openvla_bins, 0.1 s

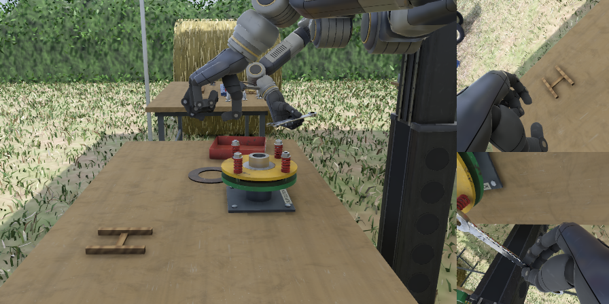R 217 -109 1227, 65 21 -73, -1 96 28, 1, tips 16 39 125, 23 55 125, 4 56 126, -10 37 59, -21 38 55. L -28 -54 727, 1 96 28, 99 3 -14, 17, tips 17 -24 107, 17 -70 108, 6 -43 74, -10 -40 66, -22 -39 60. Base. Camera 424, -1 -96 -28

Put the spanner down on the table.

121 133 140 129 126 129 0 128 128 128 128 128 128 128 128 128 128 128 128 128 128 128 128 128 128 128 128 128 46 128 128 128 128 128 128 128 128 128 128 128 128 128 128 128 128 128 128
